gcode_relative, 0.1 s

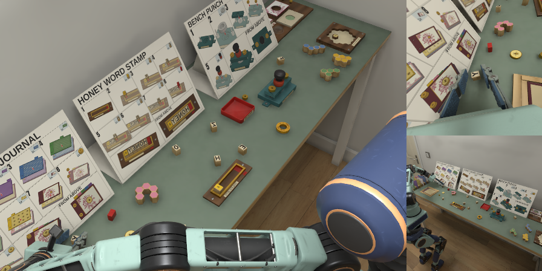R 629 209 46, 34 -72 -61, -90 -43 0, 40. Base. Camera -57 591 1175, 40 -57 -72, -82 -58 1

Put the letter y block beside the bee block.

G91 G1 X1.1 Y-1.1 Z-1.8
